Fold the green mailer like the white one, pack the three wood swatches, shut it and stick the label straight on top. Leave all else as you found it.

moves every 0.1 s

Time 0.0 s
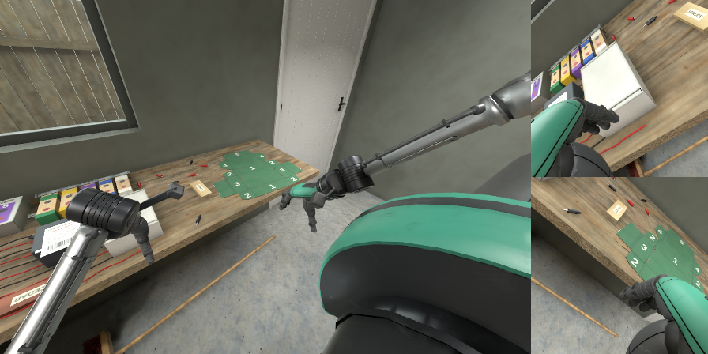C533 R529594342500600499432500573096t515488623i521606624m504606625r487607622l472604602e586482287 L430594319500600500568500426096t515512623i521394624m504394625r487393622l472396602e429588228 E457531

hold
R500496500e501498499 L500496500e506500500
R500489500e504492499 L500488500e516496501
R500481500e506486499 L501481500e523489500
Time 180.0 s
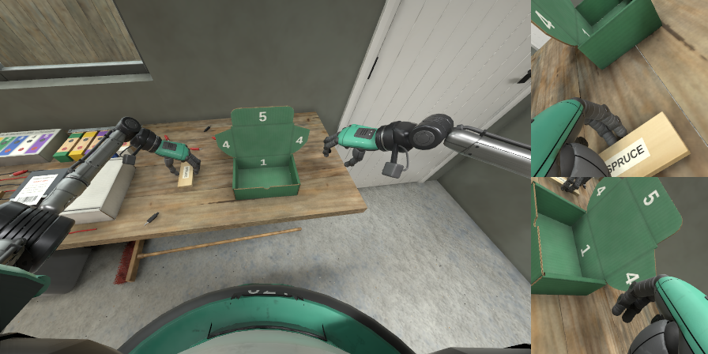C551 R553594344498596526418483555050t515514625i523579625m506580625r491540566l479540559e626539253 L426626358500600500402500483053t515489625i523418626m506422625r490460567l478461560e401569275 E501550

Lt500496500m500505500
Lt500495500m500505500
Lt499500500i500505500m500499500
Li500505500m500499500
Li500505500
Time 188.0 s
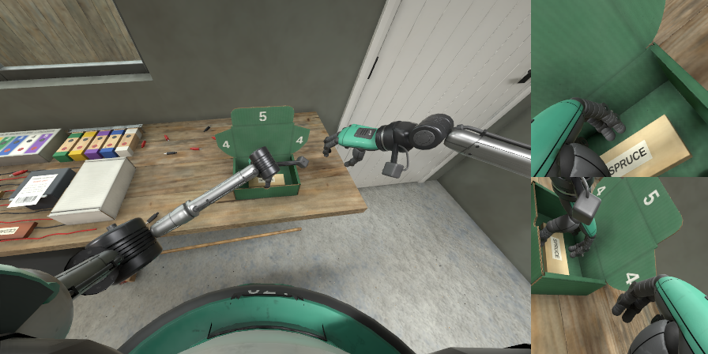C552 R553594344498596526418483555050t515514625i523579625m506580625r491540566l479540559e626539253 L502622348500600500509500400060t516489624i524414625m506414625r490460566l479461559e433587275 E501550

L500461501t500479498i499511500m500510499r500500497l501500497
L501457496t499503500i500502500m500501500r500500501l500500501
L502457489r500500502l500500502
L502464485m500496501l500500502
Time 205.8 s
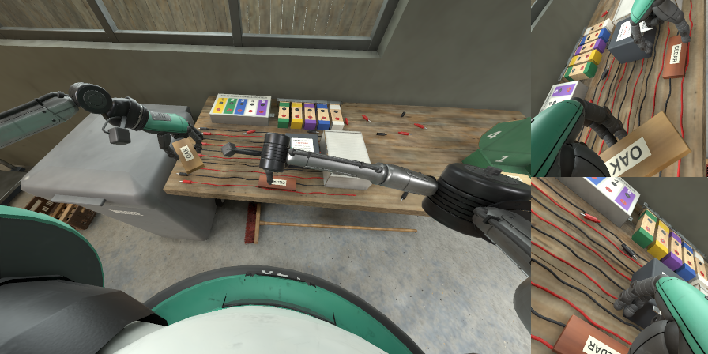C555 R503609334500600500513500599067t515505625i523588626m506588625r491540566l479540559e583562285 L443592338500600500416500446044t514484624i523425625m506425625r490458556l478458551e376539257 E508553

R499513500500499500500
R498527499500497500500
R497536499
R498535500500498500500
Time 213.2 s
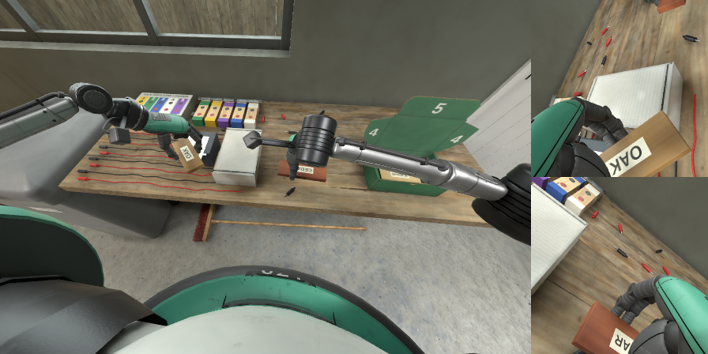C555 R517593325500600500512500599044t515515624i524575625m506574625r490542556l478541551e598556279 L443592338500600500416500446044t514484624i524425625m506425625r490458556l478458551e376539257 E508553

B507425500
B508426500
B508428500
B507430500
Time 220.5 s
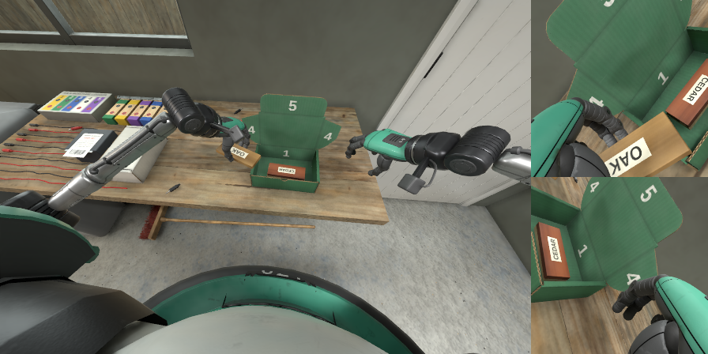C555 R565593329504597524439484578058t515510624i524583625m506583625r490540566l478540560e629534232 L480595341500600500450500413044t513484624i524425625m506425625r490458556l478458551e399571275 E508553

R518498497502492499500 L554506505500482500500
L554509505500484500500t502476495
L554510506500486501500
R500500500 L554511505501486501500
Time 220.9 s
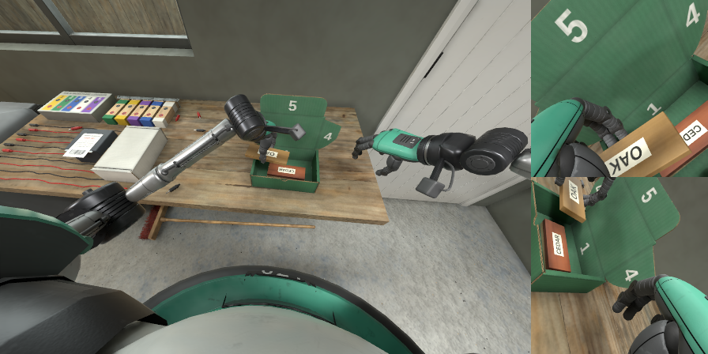C555 R570593328503597525434483573058t515510624i524583625m506583625r490540566l478540560e629532229 L504598343500600499474499403044t514484624i524425625m506425625r490458556l478458551e422579286 E508553

L549509504501488500500
R500500499500499500500 L539508503501491500500
L524505502500494500500
L510502501
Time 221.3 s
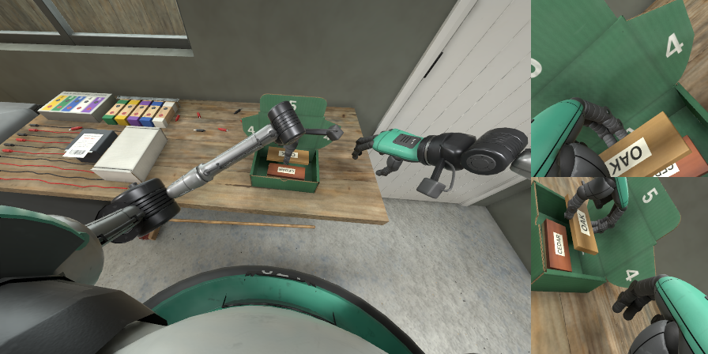C555 R570593328503597526433483572058t515510624i524583625m506583625r490540566l478540560e629532229 L518601344499600499486499401044t514484624i524425625m506425625r490458556l478458551e439581290 E508553

hold
hold
hold
L500513500
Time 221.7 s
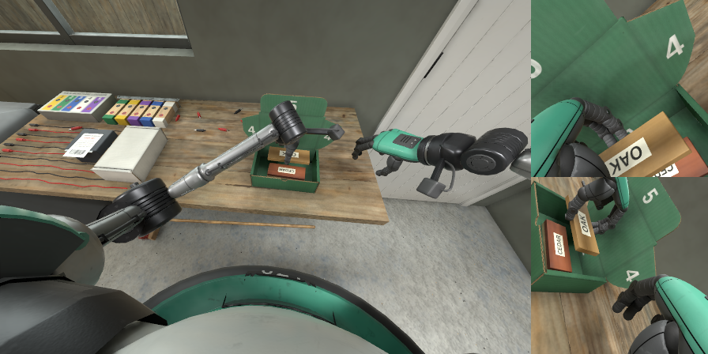C555 R570593328503597525433483572058t515510624i524583625m506583625r490540566l478540560e629532229 L519601345500600500486500401044t514484624i524425625m506425625r490458556l478458551e440581290 E508553

L500527500
L500537499
L500537499e493507491
L499529499
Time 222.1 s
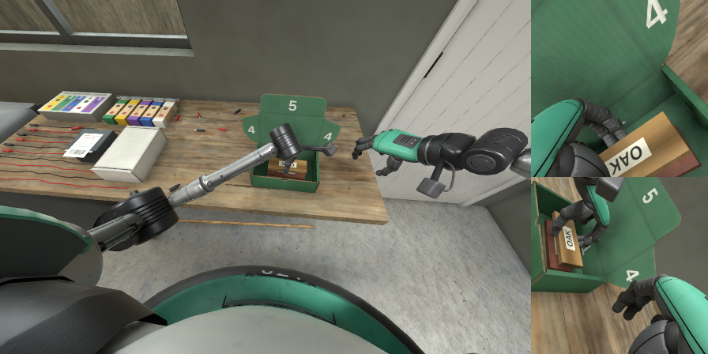C555 R570593328503597525433483572058t515510624i524583625m506583625r490540566l478540560e629532229 L519615345499600499486499401044t514484624i524425625m506425625r490458556l478458551e438584286 E508553

L499518500
L500507500501500499500
hold
Lt503476495
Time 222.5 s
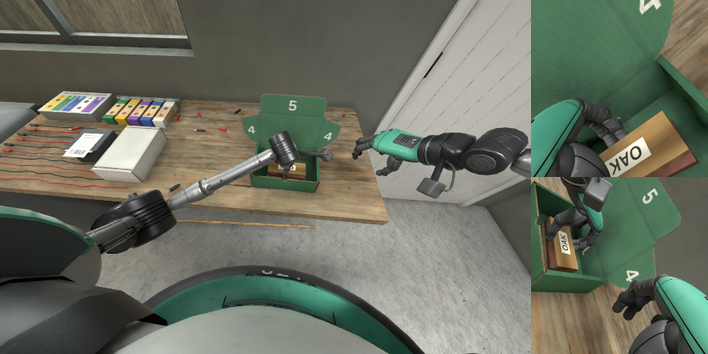C555 R570593328503597526433483572058t515510624i524583625m506583625r490540566l478540560e629532229 L519618345500600500486501401044t514484624i524425625m506425625r490458556l478458551e437585285 E508553

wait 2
Lt501488498i500504499m500507498
Lt499500500i500500501m500501500
Lt500501500i500499500m500499500
Lt500501500i500498500m500498500
Lt500501500i500498500m500498500
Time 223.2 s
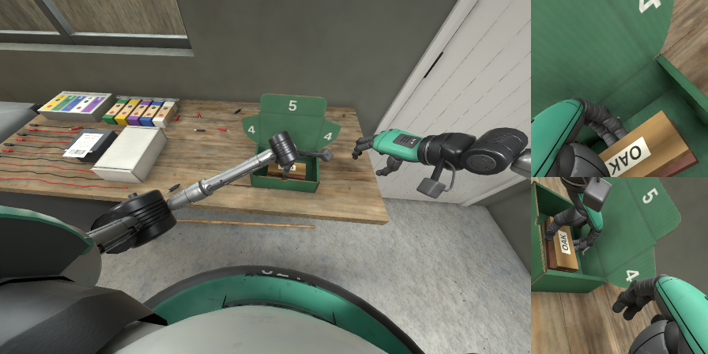C555 R570593328503597525433483572058t515510624i524583625m506583625r490540566l478540560e629532229 L519618345500600500486500401049t514487624i524423625m506423625r490458556l478458551e437585285 E508553

Lt500502500i500497500m500497500
Lt500505500i500494500m500494500r500500503l500501503
Lt501504500r500501503
Lt501502500r500502507l501502506
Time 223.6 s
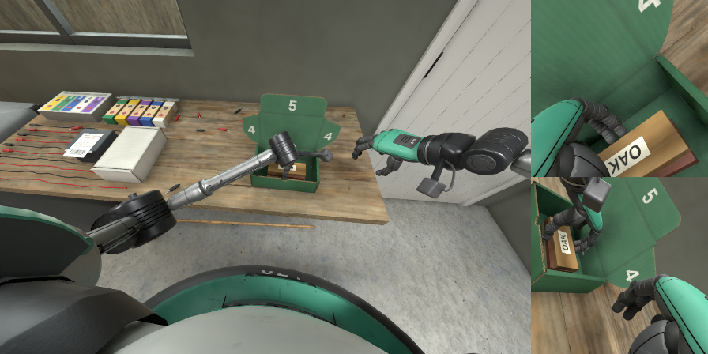C555 R570593328503597525433483572058t515510624i524583625m506583625r490540566l478540560e629532229 L519618345500600500486500401058t514491624i524417626m506418625r490458559l478459553e437585285 E508553

Lt501499500r500501504l500501504
Lr500501503l500500503
Lr500500502l500500502
L500493500
L500481500r500500502
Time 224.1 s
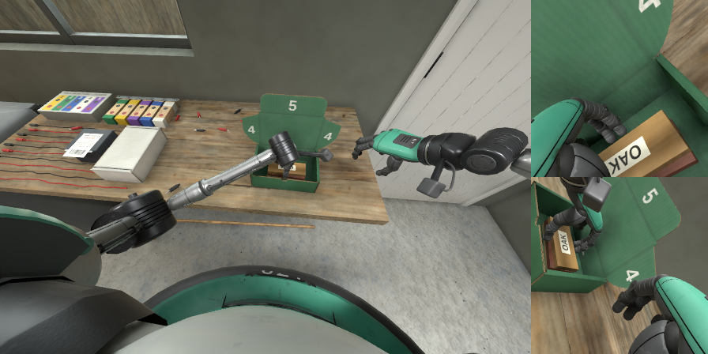C555 R570593328503597525433483572058t515510624i524583625m506583625r490540566l478540560e629532229 L519618345500600500486500401058t515490624i524417626m506417625r490459563l478460558e437585285 E508553

L497467498r500500502l501500501
L491457494
L481456490500502501500r500500502
L470462488501505501500l500501501
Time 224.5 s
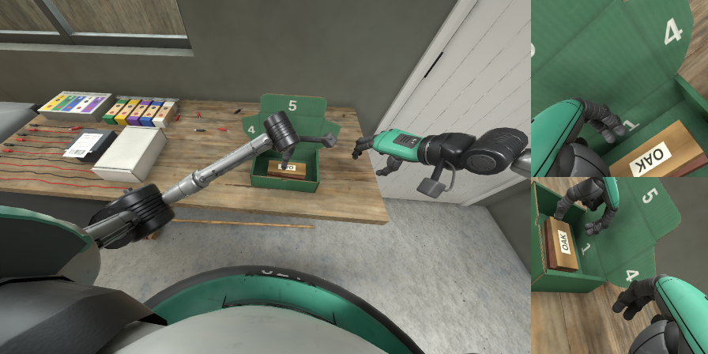C555 R570593328503597525433483572058t515510624i524583625m506583625r490540566l478540560e629532229 L515602342500600501485501401058t515490624i524417626m506417625r490459565l479460559e435582288 E508553

L464474490502509501500e462491497
L463486496503513501500
L464494501504517502500
L466497503505518502500
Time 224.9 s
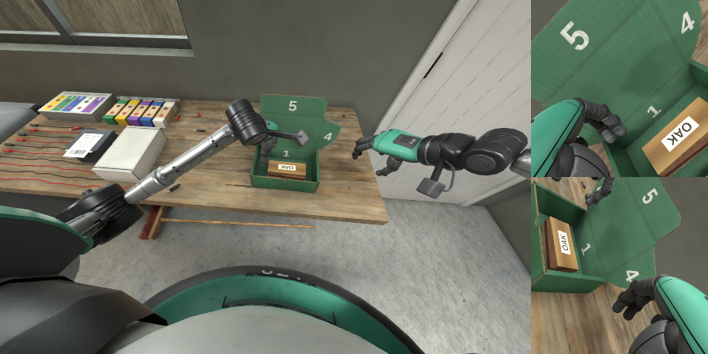C555 R570593328503597525433483572058t515510624i524583625m506583625r490540566l478540560e629532229 L501595341499600505469505405058t515490624i524417626m506417625r490460566l479461560e419579285 E508553

L466497503505518502500
L466497503505518501500
L466497503505518501500
L466498503505517501500
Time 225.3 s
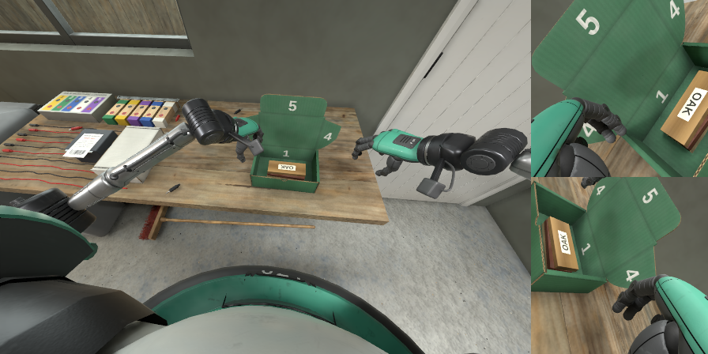C555 R570593328503597525433483572058t515510624i524583625m506583625r490540566l478540560e629532229 L487594342499599513446511417058t515490624i524417626m506417625r490460566l479461560e401572277 E508553

L466498503505517502500
L466497503505518502500
L466497503505518502500
L466497503505518501500
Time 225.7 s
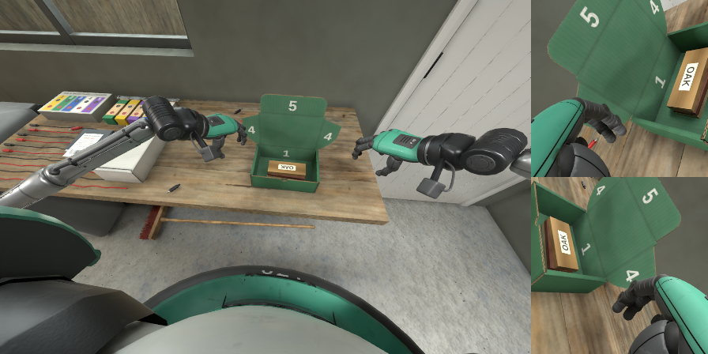C555 R570593328503597525433483572058t515510624i524583625m506583625r490540566l478540560e629532229 L473593343500598521426514434058t515490624i524417626m506417625r490460566l479461560e387559269 E508553

L470497503504515501500
L476497503504512501500
L485499502502508501500
L493500501501504500500
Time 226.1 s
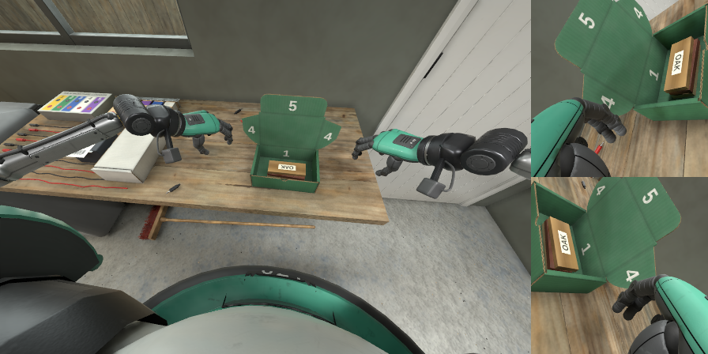C555 R570593328503597525433483572058t515510624i524583625m506583625r490540566l478540560e629532229 L464592345503597526416516449058t515490624i524417626m506417625r490460566l479461560e380547263 E508553

hold
hold
hold
Lt500503501i499497501m500505499
Lt500509501i497489501m499520490
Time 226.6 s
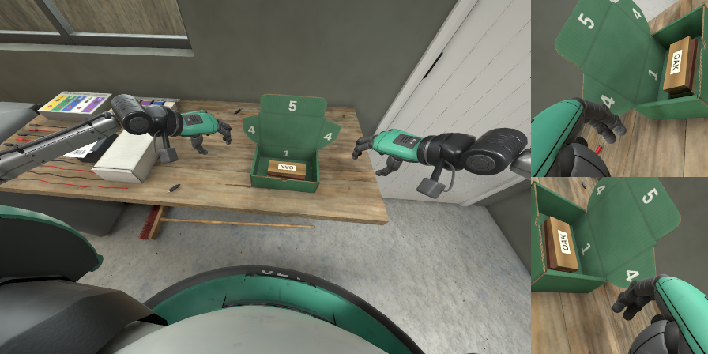C555 R570593328503597525433483572058t515510624i524583625m506583625r490540566l478540560e629532229 L463593345504597526415517450059t515491625i523414626m506420624r490460566l479461560e380547263 E508553

Lt500517500i494483499m499533472
Lt500519498i494482497m500533458
Li494488497m502518464
Lm501507478
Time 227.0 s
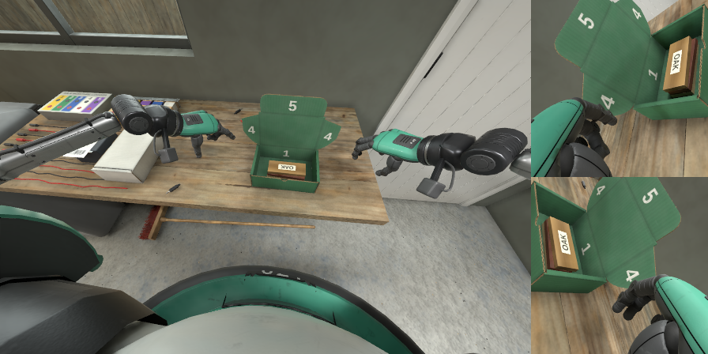C555 R570593328503597525433483572058t515510624i524583625m506583625r490540566l478540560e629532229 L463593345504597526415517450070t515511623i516394624m506456581r490460566l479461560e380547263 E508553

hold
Lm500501496
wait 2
Rt500499500i499502501m500499500
Rt500494501i497508502m500487495
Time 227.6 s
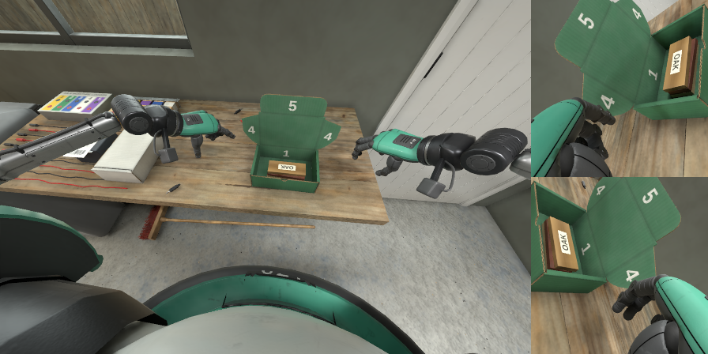C555 R570593328503597525433483572058t515510624i524583625m506583625r490540566l478540560e629532229 L463593345504597526415517450071t515512623i515394623m506457575r490460566l479461560e380547263 E508553

Rt500486501i494515501m499467477
Rt500481499i494518498m500464459
Rt500484498i494514497m501476457
hold
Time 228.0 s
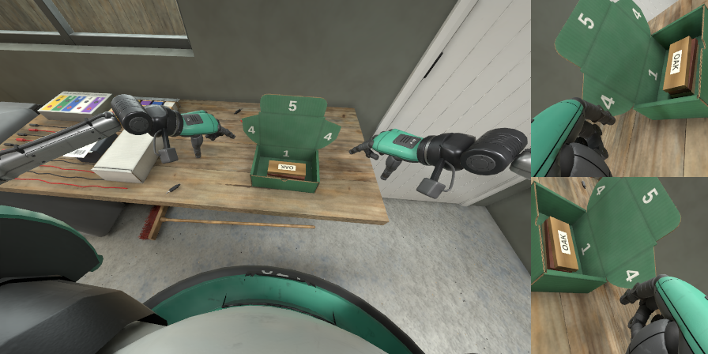C555 R570593328503597525433483572067t515491624i517603625m506545586r490540566l478540560e629532229 L463593345504597526415517450071t515512623i515394623m506457575r490460566l479461560e380547263 E508553

Rm500499490
Rm500500496
hold
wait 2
R500499502501497499500t500505502i500499501 L501499502501503501500t500496501i500505501
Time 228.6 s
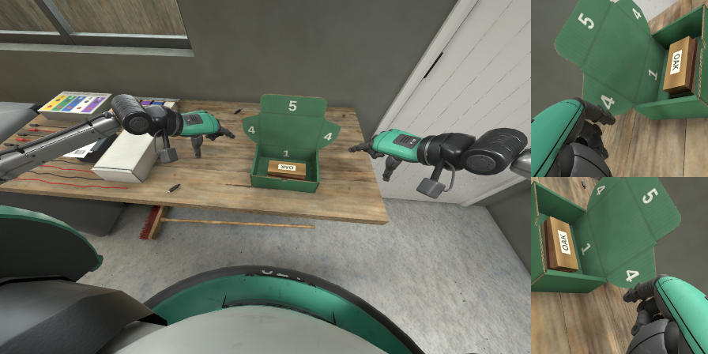C555 R570593328503597525433483572072t515488623i515606624m506544574r490540566l478540560e629532229 L463593345504597526415517450071t515512623i515394623m506457575r490460566l479461560e380547263 E508553

R499498504502494498500t501510502i500494502 L502498504502507501500t500489501i500513502
R499498507503490497500t501515502i500489502 L503497507504512502500t500484501i500517501
R498498508503488497500i500488501 L504498509504514502500t500486501i500515501
R498498509503487497500t500507500i500491500 L505498509505515502500t500488500i500513500
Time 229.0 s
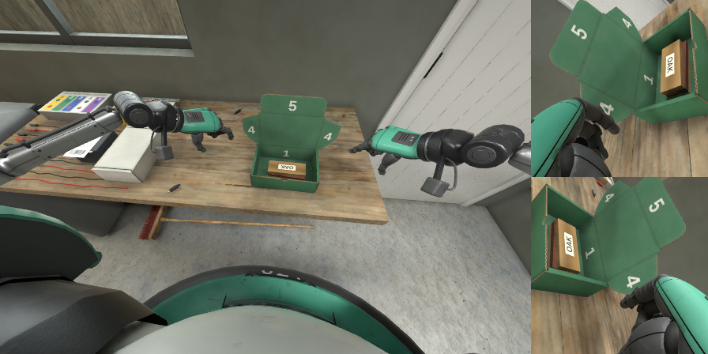C555 R569592331503596529424483563054t515501625i515594627m506544574r490540566l478540560e629533231 L464592347505595529409516463048t515497624i515411625m506457575r490460566l479461560e381549265 E508553

R499498508503487497500 L505497509505515502500t500487500i500513500
R499498508503487497500i500494499 L504497509505515502500t500488500i500512500
R499498508504487497500t500501498i500491500 L504498509504515502500t500489500i500511500
R498498508504487497500t500507499i500490500 L504498509505516502500t500491500i500505500
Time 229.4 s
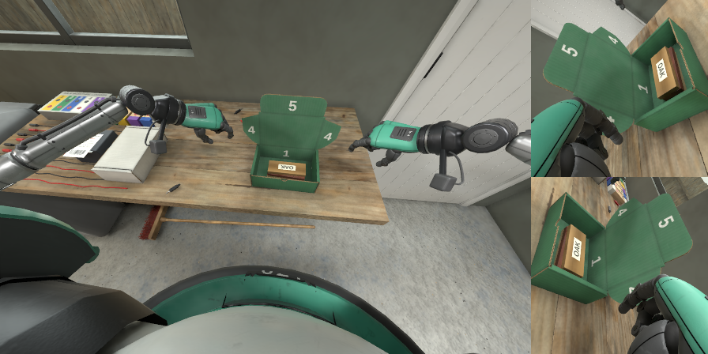C555 R568591334501594534413484547046t515504625i515585626m506544574r490540566l478540560e629534235 L466591351509594534403516484027t515483625i515426625m506457575r490460566l479461560e384554269 E508553

R498498508503487497500t500510500i500489500 L504497509505516503500t500502500
R498497508503487497500t500510500i500489500 L504497509505515503500t501491498i501512497m500500498r500500498l500499499
R499498508503487497500t500510500i500495500 L504497509505515503500t500499500i500502500m500499500r499500500l500499500
R499498508504487496500t500509500i500495500 L504498509504515502500t500494499i500505499
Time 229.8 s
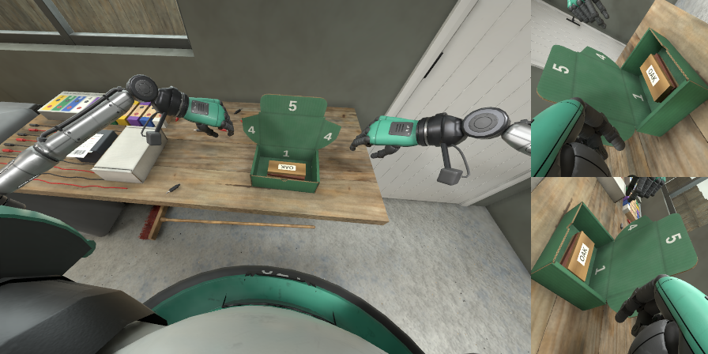C555 R567591337498592538405486530028t515515625i515573626m506544574r490540566l478540560e628536239 L468590355514591538401512507016t515476624i516434624m506457573r490460565l478461559e389557274 E508553

R499498508504487497500t500498500e497501513 L504498509504515502500t501484497i502513497m500500498r500500498l501500498
R498498508503487497500t500508498i501485497m500500499r500500499l501500499 L505498509505515502500t500500501i500497501m500500501r501500500l501501500
R499498509503487497500t500502500i500498500m500500501r499500500l501500500 L505497509505515502500t500503501m500500501
R498498508503487497500t500505500 L505498509505515502500r500500501
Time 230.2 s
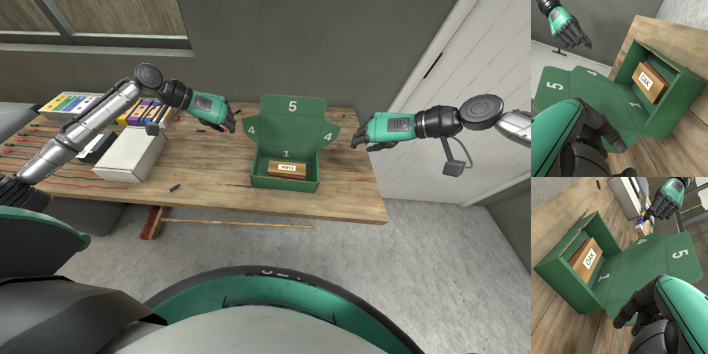C555 R567590341495591542401489511017t515522624i516564624m506544573r490540565l479540559e626537244 L470589359520589541404508528013t515473624i516433625m506456574r491460565l479461559e394560280 E508553

R499498508504487497500i499506501m500500501r500500501 L504498509505515502500l500500501
R498498508504487497500 L505499509505515502500
R498499509504487497500 L506499510505515502500t500501500
R498499509503487497500 L508500510505515501500
